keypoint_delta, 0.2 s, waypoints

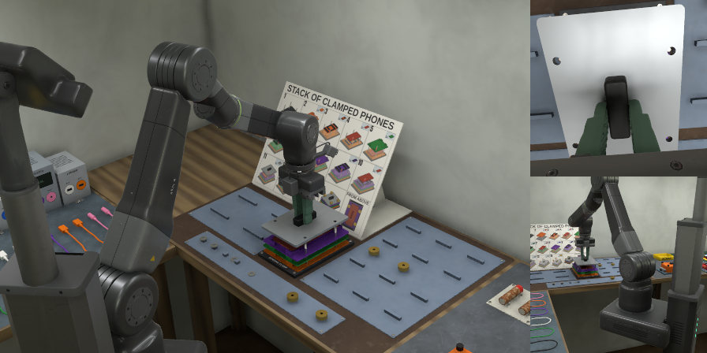R 26 942 1540, 0 100 0, 64 0 -77, 20. Camera 1038, -3 47 88, 100 7 0

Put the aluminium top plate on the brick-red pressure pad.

R500505500513500485488500515
